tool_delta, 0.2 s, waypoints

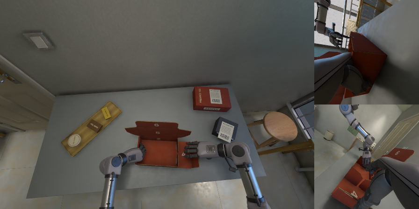R 201 780 89, -34 94 2, -94 -34 6, 93, tips 15 -8 124, 25 100 126, 5 101 125, -16 101 122, -39 98 105. L -107 879 133, 13 78 61, -99 8 11, 4, tips 14 -36 123, 21 -55 123, 5 -55 125, -11 -55 121, -30 -55 109. Base. Head 0 63. Camera 905, 0 89 45, 100 0 0

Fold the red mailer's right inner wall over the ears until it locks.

R500476559503500500501t500499500i500499500m500500500r500500500l500501500 L507499505501497500496t505473487i500506497m500508496r500503499l500502500 B500500500 E503500
